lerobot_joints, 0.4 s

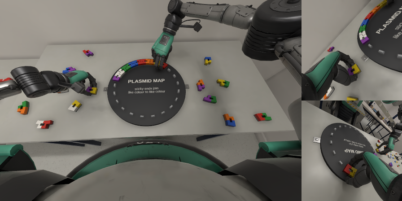R joints 93 16 -109 49 135 -90 -119, 518 -83 28, 1 1 -100, -82 57 0, 41, tips 15 19 124, 24 74 126, 6 75 125, -10 40 66, -21 39 59. L joints 106 90 -126 137 40 -47 54, 384 259 18, 0 0 -100, -98 21 0, 25, tips 15 -26 124, 23 -66 126, 6 -66 125, -10 -41 57, -21 -41 52. Torso joints 271. Base. Head -2 58. Camera 108 -3 444, 44 -2 -90, -4 -100 0
{"right_j1.pos": 93.4, "right_j2.pos": 15.8, "right_j3.pos": -109.3, "right_j4.pos": 48.9, "right_j5.pos": 135.4, "right_j6.pos": -89.8, "right_j7.pos": -118.9, "right_grip.pos": 42, "right_thumb_x.pos": 14.6, "right_thumb_y.pos": 18.8, "right_thumb_z.pos": 124.3, "right_index_x.pos": 23.5, "right_index_y.pos": 74.5, "right_index_z.pos": 125.7, "right_middle_x.pos": 6.5, "right_middle_y.pos": 74.7, "right_middle_z.pos": 125.3, "right_ring_x.pos": -9.6, "right_ring_y.pos": 40.3, "right_ring_z.pos": 66.0, "right_little_x.pos": -21.1, "right_little_y.pos": 39.2, "right_little_z.pos": 58.8, "left_j1.pos": 105.9, "left_j2.pos": 90.4, "left_j3.pos": -125.6, "left_j4.pos": 137.2, "left_j5.pos": 40.5, "left_j6.pos": -46.9, "left_j7.pos": 53.6, "left_grip.pos": 26, "left_thumb_x.pos": 15.3, "left_thumb_y.pos": -26.3, "left_thumb_z.pos": 124.2, "left_index_x.pos": 23.4, "left_index_y.pos": -66.1, "left_index_z.pos": 125.6, "left_middle_x.pos": 6.4, "left_middle_y.pos": -66.2, "left_middle_z.pos": 125.2, "left_ring_x.pos": -9.6, "left_ring_y.pos": -40.7, "left_ring_z.pos": 57.1, "left_little_x.pos": -21.3, "left_little_y.pos": -40.6, "left_little_z.pos": 52.1, "t1.pos": 270.8, "forward.pos": 0.0, "left.pos": 0.0, "turn_left.pos": 0.0, "pan.pos": -2.5, "tilt.pos": 58.3}

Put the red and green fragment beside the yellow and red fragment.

{"right_j1.pos": 100.3, "right_j2.pos": 26.5, "right_j3.pos": -110.5, "right_j4.pos": 64.2, "right_j5.pos": 138.4, "right_j6.pos": -84.9, "right_j7.pos": -109.0, "right_grip.pos": 49, "right_thumb_x.pos": 14.6, "right_thumb_y.pos": 16.0, "right_thumb_z.pos": 124.3, "right_index_x.pos": 23.5, "right_index_y.pos": 78.1, "right_index_z.pos": 125.7, "right_middle_x.pos": 6.5, "right_middle_y.pos": 77.5, "right_middle_z.pos": 125.3, "right_ring_x.pos": -9.7, "right_ring_y.pos": 40.1, "right_ring_z.pos": 65.6, "right_little_x.pos": -20.7, "right_little_y.pos": 39.3, "right_little_z.pos": 59.4, "left_j1.pos": 110.2, "left_j2.pos": 91.7, "left_j3.pos": -120.2, "left_j4.pos": 137.6, "left_j5.pos": 56.5, "left_j6.pos": -48.3, "left_j7.pos": 36.8, "left_grip.pos": 11, "left_thumb_x.pos": 17.3, "left_thumb_y.pos": -49.5, "left_thumb_z.pos": 117.0, "left_index_x.pos": 22.3, "left_index_y.pos": -53.6, "left_index_z.pos": 121.5, "left_middle_x.pos": 5.5, "left_middle_y.pos": -54.7, "left_middle_z.pos": 121.2, "left_ring_x.pos": -10.5, "left_ring_y.pos": -42.2, "left_ring_z.pos": 55.7, "left_little_x.pos": -21.4, "left_little_y.pos": -41.6, "left_little_z.pos": 51.4, "t1.pos": 270.7, "forward.pos": -0.1, "left.pos": -0.1, "turn_left.pos": 0.0, "pan.pos": -2.5, "tilt.pos": 58.2}
